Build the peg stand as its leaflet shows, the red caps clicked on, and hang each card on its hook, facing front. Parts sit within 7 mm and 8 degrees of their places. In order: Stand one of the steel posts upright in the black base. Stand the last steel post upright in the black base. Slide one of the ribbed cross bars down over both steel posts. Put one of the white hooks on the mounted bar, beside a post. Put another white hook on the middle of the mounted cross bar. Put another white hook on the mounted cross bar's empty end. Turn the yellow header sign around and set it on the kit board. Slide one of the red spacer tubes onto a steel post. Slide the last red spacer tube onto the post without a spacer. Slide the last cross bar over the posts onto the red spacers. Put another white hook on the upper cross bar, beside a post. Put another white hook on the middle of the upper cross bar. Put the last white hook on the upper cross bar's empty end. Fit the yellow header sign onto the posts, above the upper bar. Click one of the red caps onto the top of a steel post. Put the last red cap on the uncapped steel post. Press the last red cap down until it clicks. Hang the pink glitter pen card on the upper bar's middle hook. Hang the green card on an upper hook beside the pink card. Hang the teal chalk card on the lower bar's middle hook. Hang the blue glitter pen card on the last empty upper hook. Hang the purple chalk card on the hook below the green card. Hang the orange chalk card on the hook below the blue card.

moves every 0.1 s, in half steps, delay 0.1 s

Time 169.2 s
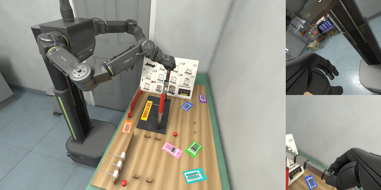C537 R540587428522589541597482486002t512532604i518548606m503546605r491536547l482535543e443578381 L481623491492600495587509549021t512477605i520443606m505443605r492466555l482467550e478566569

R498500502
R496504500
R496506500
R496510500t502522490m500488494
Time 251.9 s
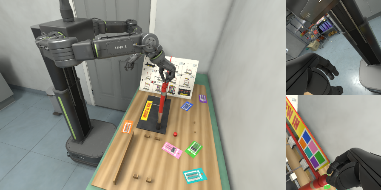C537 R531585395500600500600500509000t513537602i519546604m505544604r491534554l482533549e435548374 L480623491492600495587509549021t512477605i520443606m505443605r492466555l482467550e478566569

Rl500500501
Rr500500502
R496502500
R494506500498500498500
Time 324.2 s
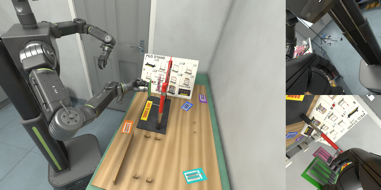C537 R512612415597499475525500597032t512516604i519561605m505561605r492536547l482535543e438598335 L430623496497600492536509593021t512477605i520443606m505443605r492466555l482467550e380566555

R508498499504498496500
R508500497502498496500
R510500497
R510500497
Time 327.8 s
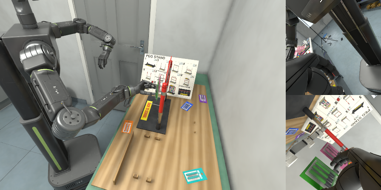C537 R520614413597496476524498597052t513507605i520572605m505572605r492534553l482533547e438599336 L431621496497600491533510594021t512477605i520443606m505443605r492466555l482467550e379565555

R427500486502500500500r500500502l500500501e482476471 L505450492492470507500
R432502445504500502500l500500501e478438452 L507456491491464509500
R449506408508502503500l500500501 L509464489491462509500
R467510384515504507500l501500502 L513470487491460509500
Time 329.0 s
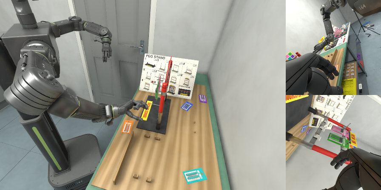C537 R506620371592524469537474589054t513506605i520572605m505573605r492533556l482533550e436553324 L438606489494596471470526592021t512477605i520443606m505443605r492466555l482467550e371563558

R502508396528526524500 L528458472492476505500e517466493
R500508400526530524500 L522462476494484502500
R501508404524532522500 L513472485
R499508408524534522500 L505484492498496500500
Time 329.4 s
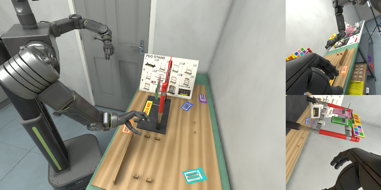C537 R507623351581545462555466576054t513506605i520572605m505573605r492533556l482533550e435541327 L444599483496594465455529585021t512477605i520443606m505443605r492466555l482467550e374558557

R497508414522534520500
R498506418519536519500
R496506426517534517500
R497506438515532515500
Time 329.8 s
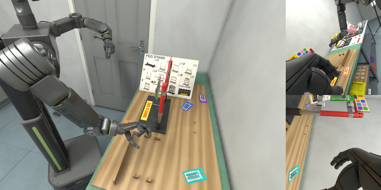C537 R506625337568558455570465562054t513506605i520572605m505573605r492533556l482533550e434538327 L444597483496594465454530584021t512477605i520443606m505443605r492466555l482467550e374557557

R496504452511526511500
R495504466509520507500
R496500478504514504500
hold
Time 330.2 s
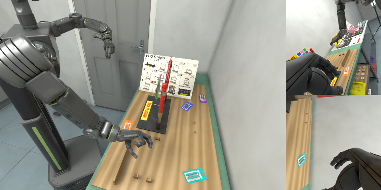C537 R506626328556566450582466547054t513506605i520572605m505573605r492533556l482533550e433536327 L445597483496594465454530584021t512477605i520443606m505443605r492466555l482467550e374557557

R498498496
hold
hold
hold
hold
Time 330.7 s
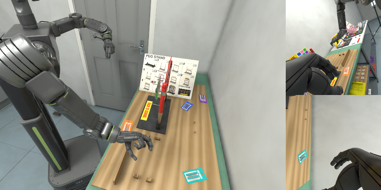C537 R506627327554567448584467544054t513506605i520572605m505573605r492533556l482533550e433536327 L444597483496594465454530584021t512477605i520443606m505443605r492466555l482467550e374557557

R496498502 L496500502
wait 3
B502498504
B508491516
R500498502 B516481533
B524472549
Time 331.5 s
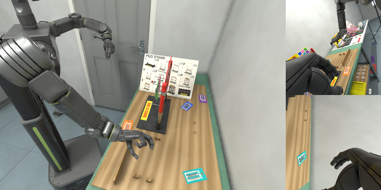C537 R509626329555566449583466545054t513506605i520572605m505573605r492533556l482533550e436536328 L444597484497594465453530583021t512477605i520443606m505443605r492466555l482467550e374558556

B531466560
B534463566
B534463567
B531467561
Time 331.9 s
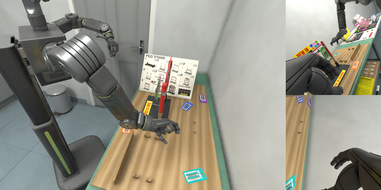C537 R546627353563567461573467560054t513506605i520572605m505573605r492533556l482533550e479537340 L453597492503594465438529572021t512477605i520443606m505443605r492466555l482467550e368558549

B525472550
B517480536
B509490519
hold
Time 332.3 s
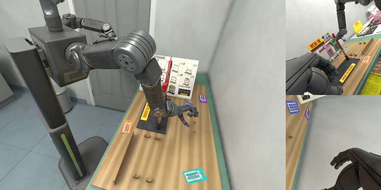C537 R568627374568567470564467570054t513506605i520572605m505573605r492533556l482533550e499536350 L457598500508594465428529563021t512477605i520443606m505443605r492466555l482467550e365558545

hold
hold
L500500500
hold
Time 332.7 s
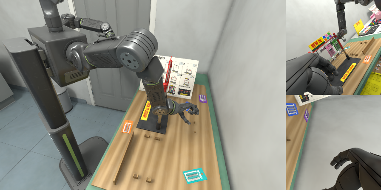C537 R567626374568567470563467570054t513506605i520572605m505573605r492533556l482533550e499536350 L456597500508594466428530563021t512477605i520443606m505443605r492466555l482467550e366557545

hold
hold
hold
hold
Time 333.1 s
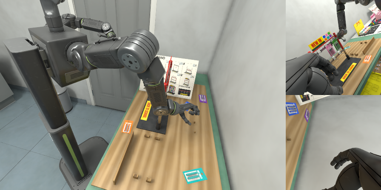C537 R568627374568567470564467570054t513506605i520572605m505573605r492533556l482533550e499536350 L457597500508594466428530563021t512477605i520443606m505443605r492466555l482467550e365557545

hold
hold
R501500490502506502500
R504502478504514506500
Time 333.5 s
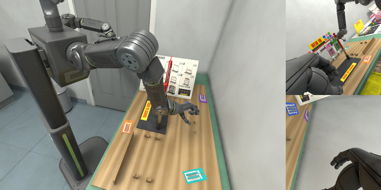C537 R568626374568567470564467570054t513506605i520572605m505573605r492533556l482533550e499536350 L457597500508594466428530563021t512477605i520443606m505443605r492466555l482467550e366558545

R507504463507524510500
R511506455507532512500
R512510447509538511500
R512512445509544511500
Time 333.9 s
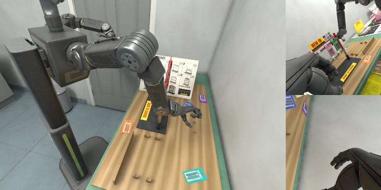C537 R569628368559572463575468558054t513506605i520572605m505573605r492533556l482533550e499536350 L457597500508594466428530563021t512477605i520443606m505443605r492466555l482467550e366557545

R510512445511546509500
R510512445511546509500
R508512447511546507500e511512507
R506512449510546505500
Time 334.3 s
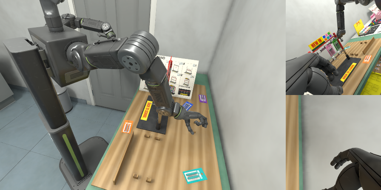C537 R572631358544577454589470535054t513506605i520572605m505573605r492533556l482533550e500538350 L457597500508594466428530563021t512477605i520443606m505443605r492466555l482467550e366558545

R504514452512548505500
R503514456512548503500
R503514456514548503500
R501514458514546501500
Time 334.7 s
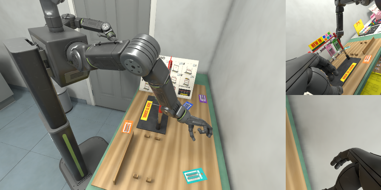C537 R572633350528582450596471506054t513506605i520572605m505573605r492533556l482533550e501541350 L457597500508594466428530563021t512477605i520443606m505443605r492466555l482467550e365558545

R501514460514546499500
R499516462514546499500
R499516462516546499500
R497518464516544499500
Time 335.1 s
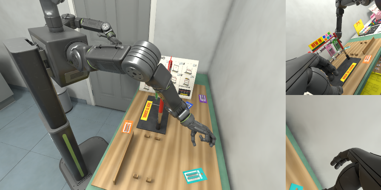C537 R573637343514587452593472478054t513506605i520572605m505573605r492533556l482533550e502546349 L457597500508594466428530563021t512477605i520443606m505443605r492466555l482467550e365558545

R495518464516544497500
R495520466518544497500
R494522468518544495500
R494522468520544494500
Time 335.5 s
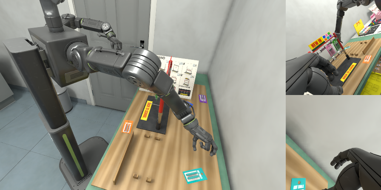C537 R572640338505590458585474454054t513506605i520572605m505573605r492533556l482533550e502550348 L457597500508594466428530563021t512477605i520443606m505443605r492466555l482467550e365558545

R494524470520544494500
R494524472520544494500
R492526475519544492500
R490530475521542492500
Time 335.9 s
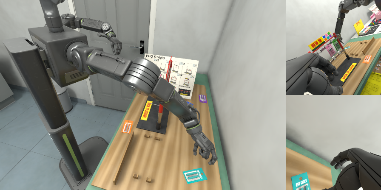C537 R571645332497595470567480429054t513506605i520572605m505573605r492533556l482533550e502558346 L457597500508594466428530563021t512477605i520443606m505443605r492466555l482467550e365558545

R490534477521542492500
R490536479521542492500
R491540483523540490500
R491542485523538490500
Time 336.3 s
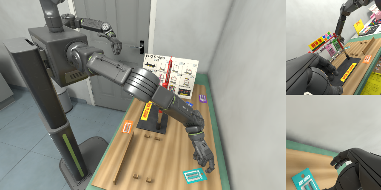C537 R570651329495599484546488412054t513506605i520572605m505573605r492533556l482533550e502565346 L457597500508594466428530563021t512477605i520443606m505443605r492466555l482467550e365558545

R491542489521534490500
R491538491517530493500
R494530494514522493500
R496524496510516495500
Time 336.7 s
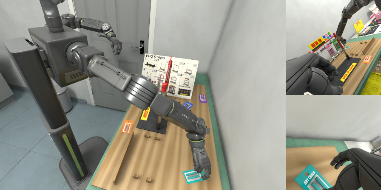C537 R569659327498600497527497404054t513506605i520572605m505573605r492533556l482533550e502572346 L457597500508594466428530563021t512477605i520443606m505443605r492466555l482467550e365558545

R496514498
hold
hold
hold
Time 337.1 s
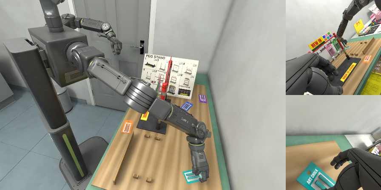C537 R569661327500600500522500402054t513506605i520572605m505573605r492533556l482533550e501574346 L457597500508594466428530563021t512477605i520443606m505443605r492466555l482467550e365558545

R496512500500502500500t500502500i500498500m500498500
R496528502t500506500i500497500m500497500
R496538502t499502500i500498500m500498500
R498536500t500507499i500496500m500496499r500500499
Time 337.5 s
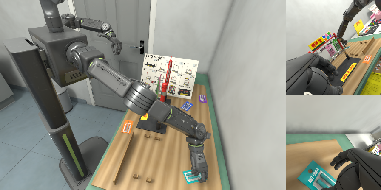C537 R569665327499600500521500402048t513510605i520570605m505570605r492533556l482533550e501578347 L457597500508594466428530563021t512477605i520443606m505443605r492466555l482467550e365558545

R498530500t500499500i501500500m500500499r499500500
R498520500t500498500i500501500m500501500
R496512500
hold
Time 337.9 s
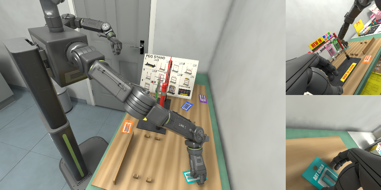C537 R569670327500600500521500402048t513509605i520570605m505570605r491533555l482533550e501583348 L457597500508594466428530563021t512477605i520443606m505443605r492466555l482467550e365558545

hold
Rt500503500i500497500m500497500r501500500
Rt500505500i500495500m500495500
Ri500495500m500495500
Rt500504500i500495500m500495500
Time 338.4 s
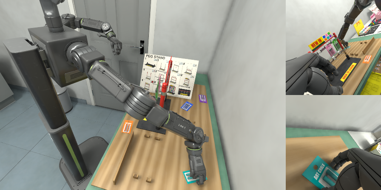C537 R569670327500600500521500402044t513511605i520568605m505568605r492533555l482533550e501583348 L457597500508594466428530563021t512477605i520443606m505443605r492466555l482467550e365558545

Rt500504500i500495500m500495500
Rt500504500i500495500m500495500
Rt500499500i500495500m500495500
Rt500505499i500498499m500498499
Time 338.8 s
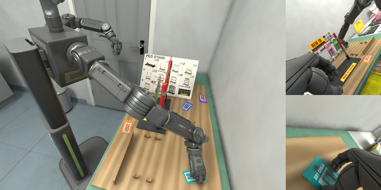C537 R569670327500600500521500402035t513514605i520563605m505563605r492533555l482533550e501583348 L457597500508594466428530563021t512477605i520443606m505443605r492466555l482467550e365558545

Rt501516497i499494499m500495498r500500498l500500498
Rt502526493i499491498m499491497
Rt502526493i499489498m499489497r500500497l501500498
Rt502525493i499486497m499487496l501501498
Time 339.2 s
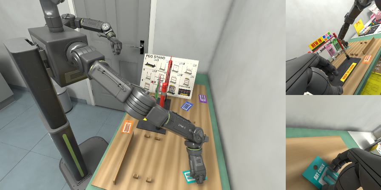C537 R569670327500600500521500402032t513517604i520562605m505562605r492533554l482533548e501583348 L457597500508594466428530563021t512477605i520443606m505443605r492466555l482467550e365558545

Rr500500498
Rr500500498l500500498
Rt502525493r500500498l500500498
hold
Rr499500498l500500498
R498490500
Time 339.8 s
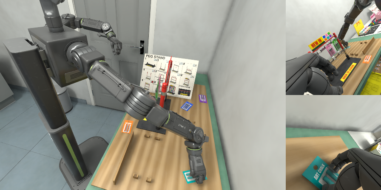C537 R569670327500600500521500402032t513516604i520561605m505561605r492533550l482534545e501583348 L457597500508594466428530563021t512477605i520443606m505443605r492466555l482467550e365558545

R498474500
R498450500500498498500r500501499l500501499
R496426500504494498500
R497404508508488497500
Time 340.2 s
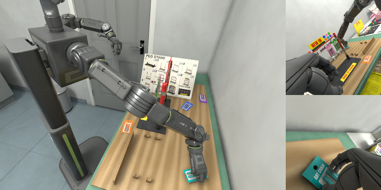C537 R569664327501600500522500403032t513516604i520561605m505561605r492534548l482534543e501576346 L457597500508594466428530563021t512477605i520443606m505443605r492466555l482467550e365558545

R498386520514482497500
R497384536518476499500m500488496r500501499
R494394549524470498500
R493416561528468498500
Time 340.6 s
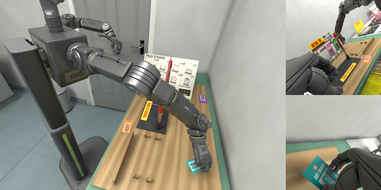C537 R569646333502600510535508407032t513516604i520561605m505561605r492535548l482535543e502551347 L457597500508594465428530563021t512477605i520443606m505443605r492466555l482467550e365558545

R491436569532466496500
R490456575534466495500
R488472581534466495500
R487484587536468495500
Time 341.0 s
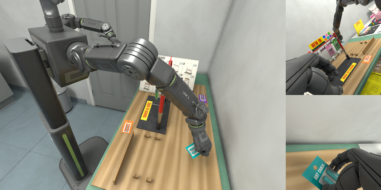C537 R568637345501596528553523418032t513516604i520561605m505561605r492535548l482535543e498540347 L457597500508594466428530563021t512477605i520443606m505443605r492466555l482467550e365558545

R483492592536470495500
R479498594538472495500
R477504598540474495500
R474508602542476493500
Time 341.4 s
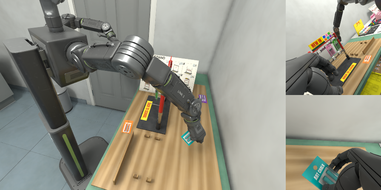C537 R566636360498590544564535432032t513516604i520561605m505561605r492535548l482535543e495539345 L457597500508594466428530563021t512477605i520443606m505443605r492466555l482467550e366558545

R470512607541480491500
R468512603539484491500
R467512595535486491500
R470510577529490492500
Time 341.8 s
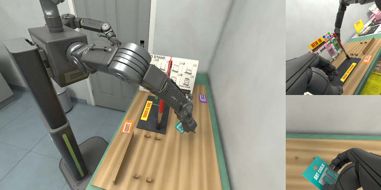C537 R560638379495576565574547451032t513516604i520561605m505561605r492535548l482535543e494544341 L457597500508594466428530563021t512477605i520443606m505443605r492466555l482467550e365558545

R474508558521494492500
R483504539516498495500
R490502521
hold
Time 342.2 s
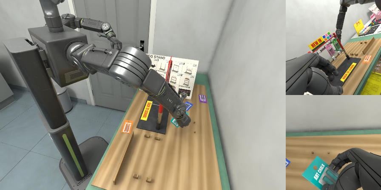C537 R558639387496569572576549458032t513516604i520561605m505561605r492535548l482535543e494545341 L457597500508594466428530563021t512477605i520443606m505443605r492466555l482467550e365558545

hold
R496498500
hold
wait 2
B501502496
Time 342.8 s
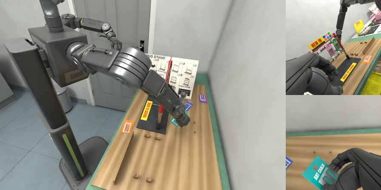C537 R557640388496568573577549458032t513516604i520561605m505561605r492535548l482535543e494545341 L457597500508594466428530563021t512477605i520443606m505443605r492466555l482467550e366558545

B503507489
B505512481
B507516474
B509520467
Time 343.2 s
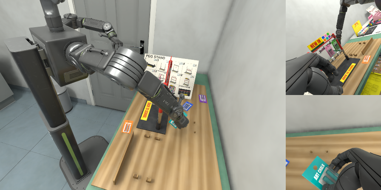C537 R555640384499568573575549455032t513516604i520561605m505561605r492535548l482535543e490545340 L458597500507594465431529566021t512477605i520443606m505443605r492466555l482467550e368558549

B511525459
B513529452
B515533446
Rt503526493r500501499 B516536440
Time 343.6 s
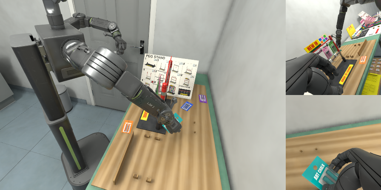C537 R544640376508568572569549446032t513516604i520561605m505561605r492535548l482535543e477545340 L464597503502594465440530574021t512477605i520443606m505443605r492466555l482467550e379558561

B518539435
B520542430
B522545426
B523546422
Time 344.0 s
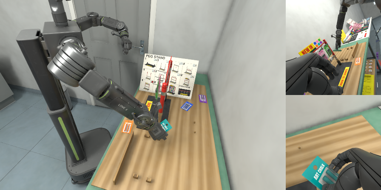C537 R527639365522568569556549434032t513517605i520561605m505561605r492536547l482535543e454545343 L473597505495594465456530585021t512477605i520443606m505443605r492466555l482467550e401558578

B523548420
B524549417
B525550416
B525551415
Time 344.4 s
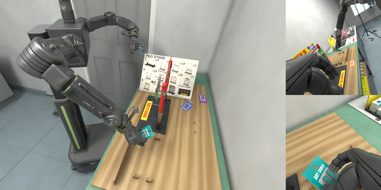C537 R499639356540568561536549421032t513517605i520561605m505561605r492536547l482535543e421545356 L486597506486594468481530594021t512477605i520443606m505443605r492466555l482467550e441558596

B524551415
B524550416
B524549418
B524548420
